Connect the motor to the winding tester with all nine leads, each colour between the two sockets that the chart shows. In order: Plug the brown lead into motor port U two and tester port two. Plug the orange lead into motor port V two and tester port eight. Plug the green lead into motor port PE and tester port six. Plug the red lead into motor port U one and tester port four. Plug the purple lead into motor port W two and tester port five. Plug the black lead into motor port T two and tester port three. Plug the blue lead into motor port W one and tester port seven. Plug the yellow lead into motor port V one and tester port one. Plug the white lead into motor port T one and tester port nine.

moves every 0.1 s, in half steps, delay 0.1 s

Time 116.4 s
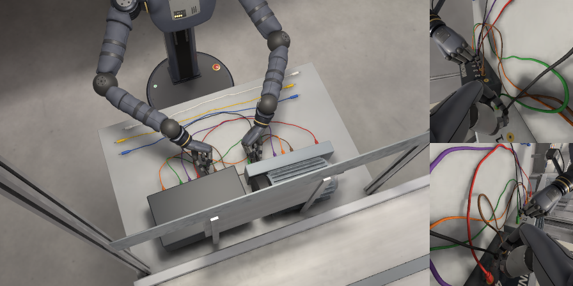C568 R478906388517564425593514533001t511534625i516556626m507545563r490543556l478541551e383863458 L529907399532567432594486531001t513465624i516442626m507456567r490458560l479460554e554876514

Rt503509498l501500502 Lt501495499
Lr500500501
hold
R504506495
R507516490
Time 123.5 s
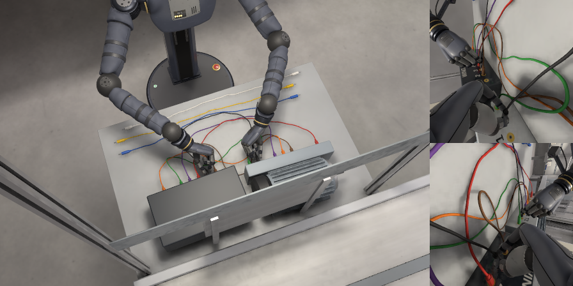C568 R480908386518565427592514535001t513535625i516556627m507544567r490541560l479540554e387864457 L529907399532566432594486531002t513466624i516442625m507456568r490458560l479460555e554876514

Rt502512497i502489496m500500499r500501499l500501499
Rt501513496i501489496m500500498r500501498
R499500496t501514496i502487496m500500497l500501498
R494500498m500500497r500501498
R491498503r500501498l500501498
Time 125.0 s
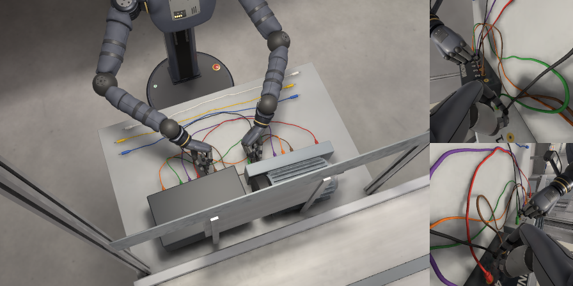C568 R477905388516567427593514533001t513535625i516556626m507544566r490542559l479541554e384862457 L529907399532567432594486531002t513466624i516442625m507456568r490458560l479460555e554877514

R506506495515522507500
R506504494
R504502493
hold
R501500498
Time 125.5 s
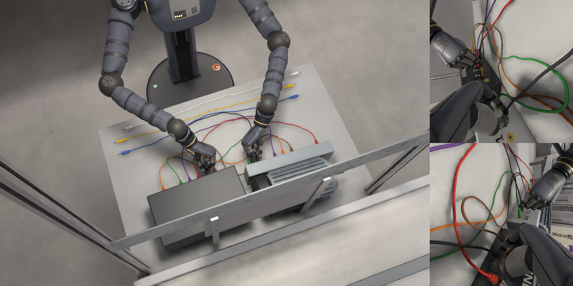C568 R479907387503574432597515521000t513535625i516556626m507544567r490542560l479541554e390860456 L529907399532567432594486531002t513466624i516442625m507456568r490458560l479460555e554876514

hold
hold
R501500498
R502500494
R502500492e507492498
R502500492
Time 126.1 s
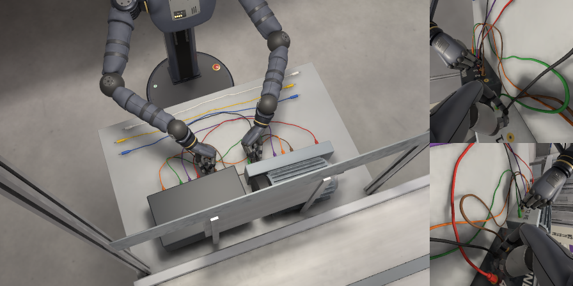C568 R479907385503574432597515521000t513535625i516556626m507544567r490542560l479541554e390861456 L529907399532567432594486531002t513466624i516442625m507456568r490458560l479460555e554876514

hold
hold
hold
R501500498t501511497i501490497r500500499 Lt500492497i501506498r500500499
R502500494i502489497m500501499r500500498l500500499 Lt500491497i501507498m500500498r500500498l500500499
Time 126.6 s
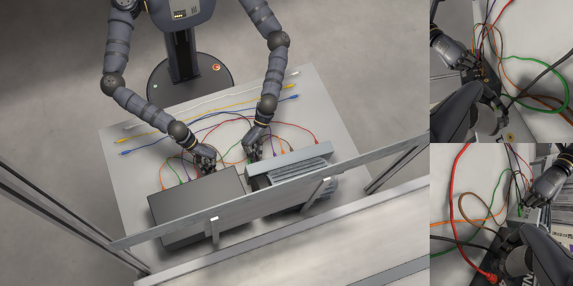C568 R480907385503574432597515521000t513535625i516556626m507544567r490542560l479541554e391860456 L529907399532567432594486531002t513465624i516442625m507456568r490458560l479460555e554876514

Rt501512497m500501498l500500498 L501500496l500499498
R504500495t502513496i502488496r500501498l500501498 L502500492i501508498m500500497r499499498
R502500492t502515495i502487495m500500497r500501498 L503500490t501491497l500499498
R502500492t502516495i502485495l500501499 L503500490t501489497i502510497m500500498r500499498
Rt502518494i503484494r500500498 Lt501488496i502512495
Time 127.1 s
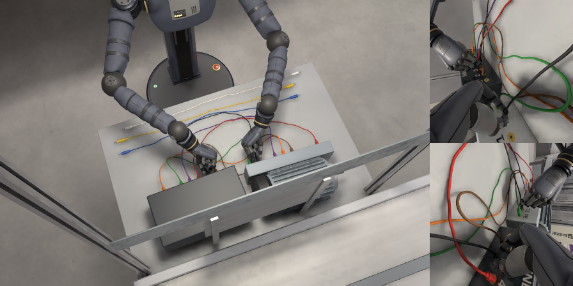C568 R480906384503574432597515521000t513535625i517555626m507544564r490543557l478542552e393860455 L529907399532567432594486531000t512464624i516442626m507456565r490458558l478459552e553876513

Rt502519493i503482493m500501499l500500499 L502502494t501486496i502514495
Rt502521493i502481492 Lt501484495i502515494m500499499l500500499
Lt502483494i503516494
Rt503518494i501482493r499501500
R501502496t504520493i503481492
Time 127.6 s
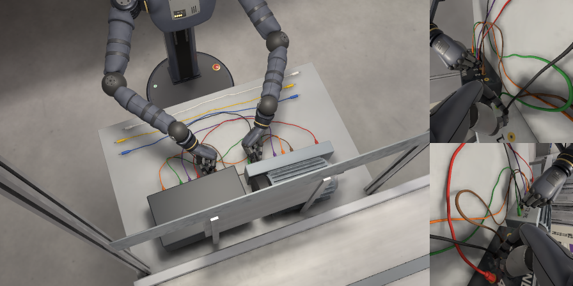C568 R480906384503574432597515521000t512536625i516555626m507545563r490542556l478542551e393860455 L529907398532567432594486531000t513464624i516443625m507455563r490457556l478458551e553876512

Rt502512496i502488496 Lt500490497i501510497
R501502498t500502499i499498499r501499500 Lt500499500i500502500
R493508502498498499500t500490503i494507502 L502502501t500502500i500499500
R488508505492490493500t503485503i497513501m500499505r501498503l500499501 L499502502496502501500t500503500i500498499
R487508508487482489500t504491501i498511500m500499506r500497504l501498505 L498504506495502503500i499498499
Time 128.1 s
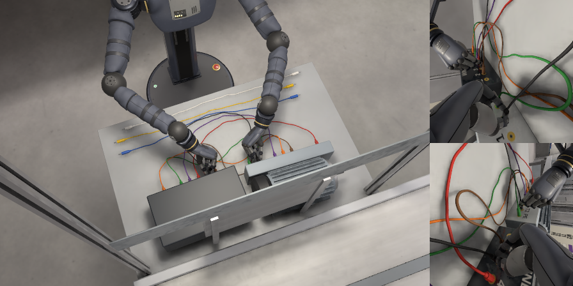C568 R480906384505572431596514522000t511538624i517554626m507545563r491542556l478542551e392860456 L529907398532566432594486531003t513466624i516442626m507455563r490457556l478458551e553876513

R492510512485478489500t504494500i498508499m500500506r499499506l501499504 L499504510494504505500
R494506513487482488500t503499500i499503500m499501504r499499504l501498504 L498502512494504506500t500501500
R494504513493490487500t501500500i499500500m499500502r500499503l500499504 L500504513495502509500
R494500511499496489500t500501500i500499500m500500502r500500502l500499504 L501502511495500509500
R496500505m500500502r500500502 L498500506t501500500i500499500m500501503r500501502l501501502
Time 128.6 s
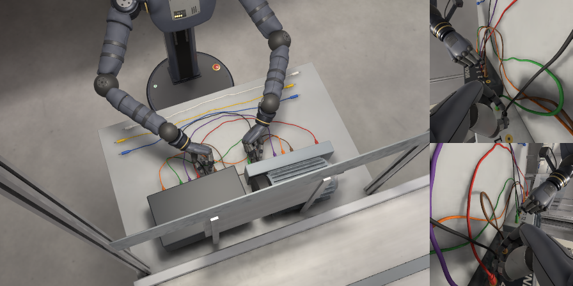C568 R478908387522564426594507534008t515531625i515563626m506545570r490539563l478539557e383866458 L529908401526564428595493529006t512468624i516440625m507455563r490457556l478458551e555879516

Rt500501500i500499500m500500502r500500502 L499500504t502500500m500501504r500503504l500501503
Rr500500502 Lm499501507r500502506l501503504
Rm500499501 Lm499500505r500500504l501501505
Rm500499501r500501501 L500500500t501500500m499499504r500500503
Rt500503500i500497500m500499502 Lt501498500i500501500m500500505r500500504l500500504
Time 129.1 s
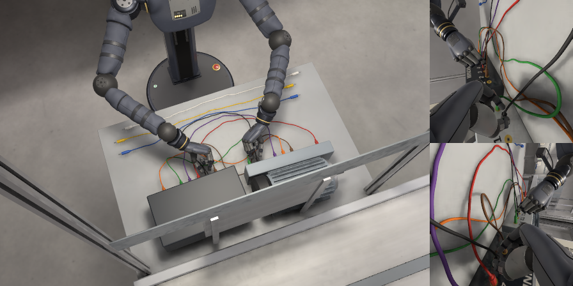C568 R478908387523564427594506535006t515532624i515562626m506544573r490540566l478539559e382866459 L529908401526564428596495529006t514468624i516439625m506456570r490459562l479461556e556880518

Rt500505500i501494500 Lt501496500i500504500m500501504
R501502503t500505500 L497500501
R503502499t500505500i501494500 L498500499t500496500i500504500
R501500496t500499500i501494500 L501500496t500496500i501504500
R501498490t500503499i500497499 L502498492t500501500i501504500
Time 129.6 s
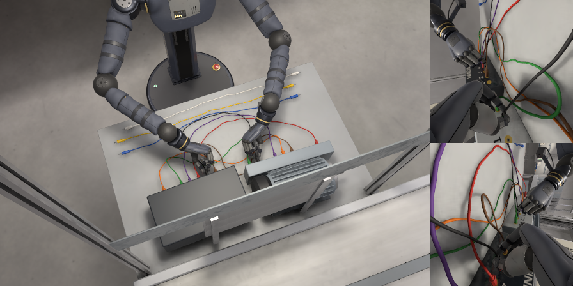C568 R478908387523564427594506535000t515536625i516556626m506543575r490540566l478539559e382867459 L529908401526564428596495529000t515464624i516443625m506457574r490460566l478461559e556880518

R502498486t500508497i501493497m500500498r500500499l501501499 L504498489t500499500i500501500
R505498483t500510497m500500497r500500497l501501498 L507500485t500493498i501506498m500500499r500500499l501500499
R505500478m500500497 L508500482m500500497r500500498l501499498
R505500477m500500497r500500497l500500498 L509502480t498493498r500500497
R506502475t498508498 L509502478i500505498m500500497l500499498
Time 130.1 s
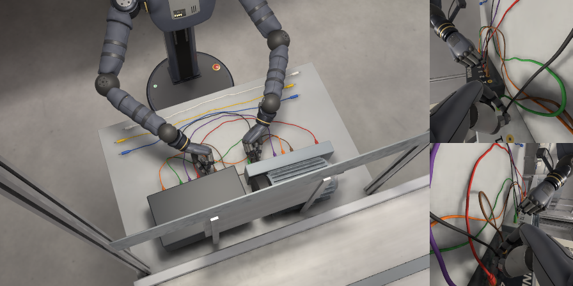C568 R479908386523564427593506535000t517536624i517555626m506543572r490540563l479540557e384867459 L529907400525564428596495529000t518463624i517445625m506456572r490460564l479461558e555879516

R505504477 L509504480
R504504480 L508504482
R505504478
hold
hold
R501504490t499505499i500496499 L504504493t497496499i500503499
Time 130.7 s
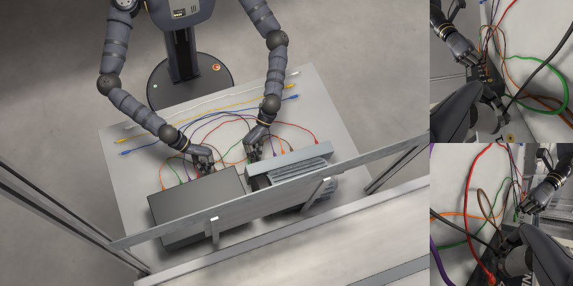C568 R479907385523564427593506535000t517536625i517555625m506544570r490540562l479540556e386867458 L529907399525564428596495529000t518463624i516445625m506456570r490460563l479460556e553879515

R497504501t500501500i500499500 L499502504t500499500i500501500
R497498510t500498500i500501500 L497498510t500501500i500499500
R493488515t501497500i500503500 L495488515t501502500i500497500
R492472518t501496500i500504500 L493472521t501504500i500496500
R491460520t500495500i499506500m500500501r500500501e480474496 L493462521t500504500i499495500m500500501r500500501
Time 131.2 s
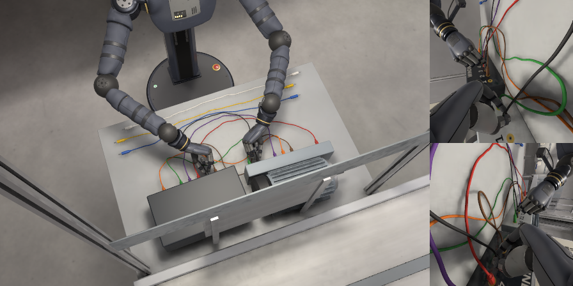C568 R479907386523564427594506535000t517535625i517556626m506543570r490540562l479540556e382866459 L529907400526564428596495529000t517465625i516444625m506456570r490460563l479460556e556880517

R496472513t499497500i499505500m500500502r500500502l500500502 L498472514t499503500i499496500m500500502r500500502l500500501
Rt498499500m500500502 Lt498502500i499497500l500500502
R500502500502500501500m500500502r500500502 L501500498m500500502r500500502l500501503
Rm500500502r500500502l500500501 Lm500500502l500500501
Rm500500502l500500501 Lt499500500l500501501
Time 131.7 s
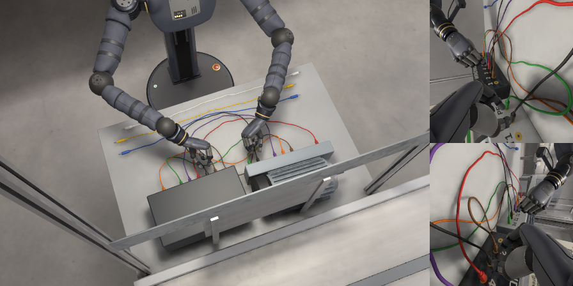C568 R477901389523564427594506535007t516531625i516562626m506544572r490540564l479540558e379863459 L528901403526564428596495529007t516469625i516439625m506456572r490460565l479460558e558879519

Lr500500501
hold
hold
hold
R479492506500510500500t500499500i500501500 L509494518500490500500t500501500i500498501
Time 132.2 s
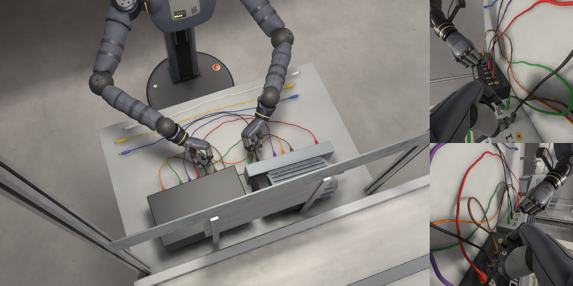C568 R477901389523564427594506535007t515531625i516562626m506544574r490540566l478539559e379863459 L528901403526564428596495529007t515469625i515438625m506456574r490460566l478461559e558879519

R460486513499520497500 L520486536499480502500
R448482517499528497500 L526484550497472501500i500499500
R445484520499534496500i499500500 L527484553496466501500
R441488519497536495500 L530490551496462501500
R440494517497536495500 L532492550497462503500
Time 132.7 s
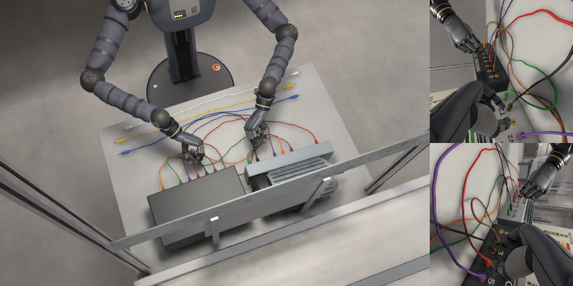C568 R467898392510563423599504516009t515530625i516563626m506544574r490540566l478539559e370861462 L533898413538563433588496547009t515470625i516437625m506456574r490460566l478461559e564881527

R441496515499538497500 L532496552497462503500
R440498517499538497500 L532498552497462501500
R440500517497538495500 L532500552496462501500
R440500517497538495500 L530502551496464501500
R440502517499538497500 L530502551497464501500
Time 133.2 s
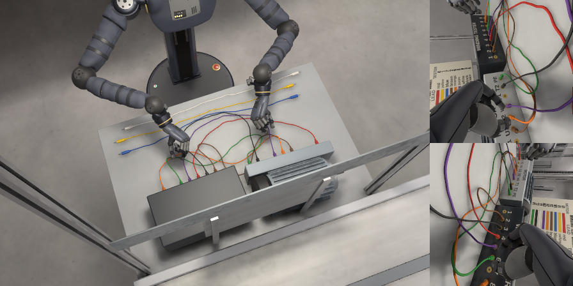C568 R450897397486562423598500482008t515530625i515563626m506544574r490540566l478539559e360867468 L543897427558562447567500574009t515470625i516437625m506456574r490460566l478461559e566888537

R440502517499536497500 L532502552497462501500
R443502515499536497500 L532502552497462501500e500514521
R441502515499538497500 L532502550497462501500e500512519
R440502517499538497500 L532502550497462501500
R440502517499536497500 L532502550497462501500
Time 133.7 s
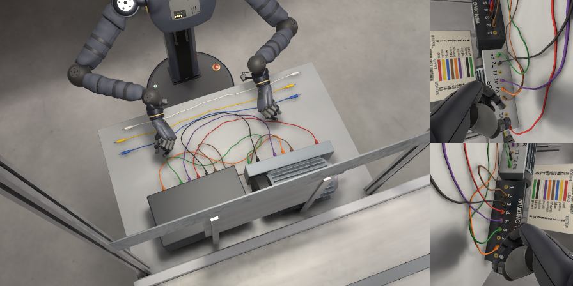C568 R433898401463562431587496451008t515530625i515563626m506544574r490540566l478539559e355870473 L552898442572562467539504592009t515470625i516437625m506456574r490460566l478461559e566892544

R439500514499536497500 L532502550497464501500
R441502515499538497500 L532502550497464501500
R441504515499538497500 L532504550497462501500
R441504513499538497500 L532506550497462501500
R439510512499536497500 L533512548497462501500
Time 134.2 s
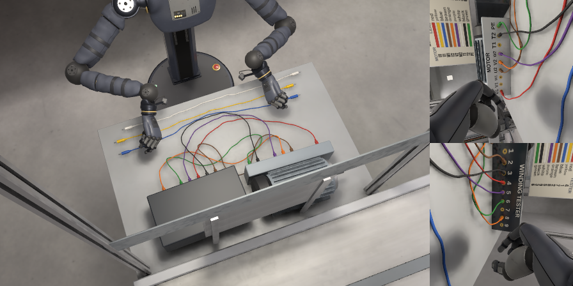C568 R416898406444563446565493425008t515530625i515563626m506544574r490540566l478539559e351871476 L561898456578562491506508600009t515470625i516437625m506456574r490460566l478461559e565896548

R441520513499536497500e494502506 L532520546497462501500
R448532513499536497500e501508504 L529532543499462502500
R455538509499534497500e505514504 L526538538499466502500
R464540508498522499500 L522540530500480500500
R470534507 L517536524500492500500
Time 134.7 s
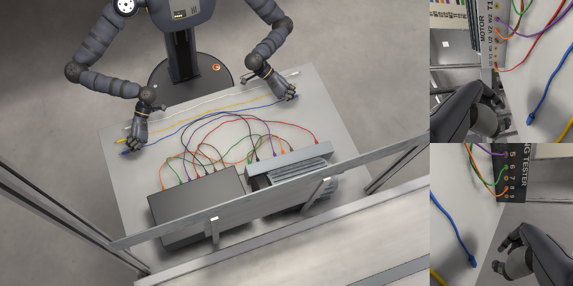C568 R401904410431564466537490408008t515530625i515563626m506544574r490540566l478539559e350873478 L569904469575564515472510596009t515470625i516437625m506456574r490460566l478461559e563900551

R483520507500502500500 L510522516
hold
hold
R501500498
hold
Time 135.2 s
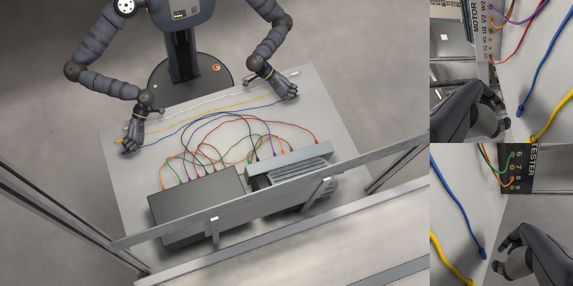C568 R397909411430564468533490406008t515530625i515563626m506544574r490540566l478539559e348874480 L571909472575564518469510594009t515470625i516437625m506456574r490460566l478461559e563901555

hold
R499516497 L497516501500502500500
R499534496 L498532499500504500500
R499540497 L498538499
R501534498500498500500 L500532500
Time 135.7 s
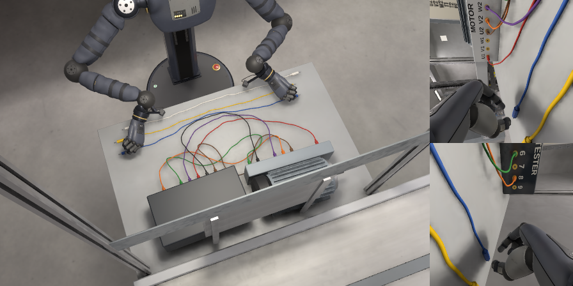C568 R397913411430564468533490406008t515530625i515563626m506544574r490540566l478539559e349875481 L571913472575564517470510595009t515470625i516437625m506456574r490460566l478461559e563902557

R500526500 L500528500
R501520503 L500520500e503500505
R502510501 L500510500
Rt502500500
Rt503499500
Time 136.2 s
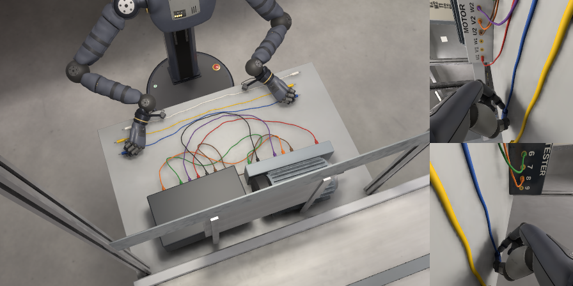C568 R397918411430564468534490407008t512531624i515563626m506544574r490540566l478539559e350877481 L571918472575564516471511595008t513469624i516437625m506456574r490460566l478461559e562902558

Rt504499500 Lt504501500
R498504499t504505500i501495500 Lt504496500i500504500
Rt503505500i501494500 Lt503495500
Rt503505500i501494500 Li500505500
Rt503506500i501494500 Lt503495500i501505500
Rt503503500i500496499 L501504498t503499500i500502500
